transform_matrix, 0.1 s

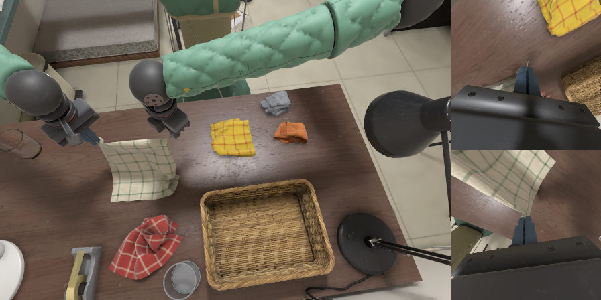R 684 -337 168, 0 1 -100, 70 -71 0, 2. L 684 -108 169, 0 0 -100, 71 71 0, 3. Base. Camera 997 16 740, -40 2 -92, 9 100 -1
right matrix: 0.710 0.704 0.003 0.684 0.704 -0.710 0.006 -0.337 0.006 -0.002 -1.000 0.168; gripper: 0.002
left matrix: -0.709 0.705 0.001 0.684 0.705 0.709 -0.004 -0.108 -0.004 -0.002 -1.000 0.169; gripper: 0.003
base: 0.000 0.000 0.000

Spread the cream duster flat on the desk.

right matrix: 0.709 0.706 0.001 0.659 0.706 -0.709 0.002 -0.337 0.002 -0.001 -1.000 0.150; gripper: 0.001
left matrix: -0.708 0.706 -0.001 0.659 0.706 0.708 -0.001 -0.106 0.000 -0.001 -1.000 0.151; gripper: 0.000
